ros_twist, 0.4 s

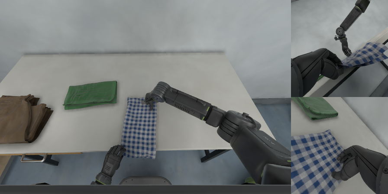R 518 -23 819, -22 2 -98, 93 31 -20, 36, tips 12 15 104, 18 63 105, 4 64 105, -11 64 102, -24 66 92. L 273 104 804, 69 -33 -64, -61 21 -77, 4, tips 14 -37 100, 17 -51 103, 3 -57 104, -11 -56 102, -23 -58 92. Base. Head 0 54. Camera 125 1 1454, 58 0 -81, 0 -100 0

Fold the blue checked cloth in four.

right_twist: {linear: {x: 0.000, y: 0.000, z: 0.000}, angular: {x: 0.00, y: 0.00, z: 0.00}}
right_gripper: {position: 0.037}
right_thumb: {thumb_x: 0.000, thumb_y: 0.000, thumb_z: 0.000}
right_index: {index_x: 0.000, index_y: 0.000, index_z: 0.000}
right_middle: {middle_x: 0.000, middle_y: 0.000, middle_z: 0.000}
right_ring: {ring_x: 0.000, ring_y: 0.000, ring_z: 0.000}
right_little: {little_x: 0.000, little_y: 0.000, little_z: 0.000}
left_twist: {linear: {x: -0.007, y: 0.005, z: 0.003}, angular: {x: 0.00, y: 0.00, z: 0.00}}
left_gripper: {position: 0.000}
left_thumb: {thumb_x: 0.000, thumb_y: -0.007, thumb_z: 0.000}
left_index: {index_x: 0.001, index_y: 0.011, index_z: -0.002}
left_middle: {middle_x: 0.000, middle_y: 0.009, middle_z: -0.002}
left_ring: {ring_x: 0.000, ring_y: 0.010, ring_z: 0.000}
left_little: {little_x: 0.000, little_y: 0.010, little_z: 0.000}
cmd_vel: {linear: {x: 0.000, y: 0.000}, angular: {z: 0.000}}
head: {pan: 0.00, tilt: 0.00}
